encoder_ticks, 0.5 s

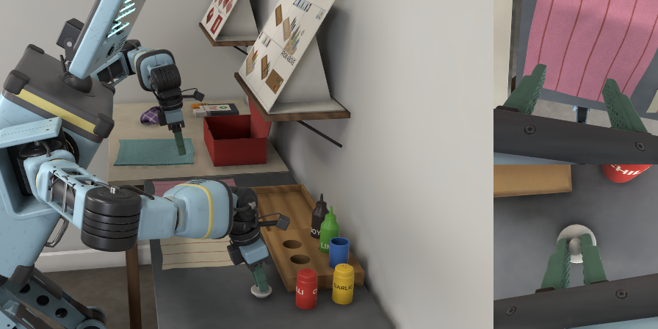R joints 131 70 -111 112 79 -64 35, 516 -368 32, 28 5 -96, 17 -99 0, 14. L joints 143 59 -99 137 -85 87 -103, 392 231 147, 18 1 -98, 0 -100 -1, 66. Torso joints 352. Base. Camera 259 -1633 798, 16 92 -35, 99 -17 1
3539,2844,782,3324,2949,1320,2449,14,3672,2721,923,3608,1078,3036,879,66,352,0,0,2048

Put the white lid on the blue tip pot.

3616,2742,835,3191,3066,1227,2390,0,3670,2721,922,3608,1076,3035,879,66,352,0,0,2048
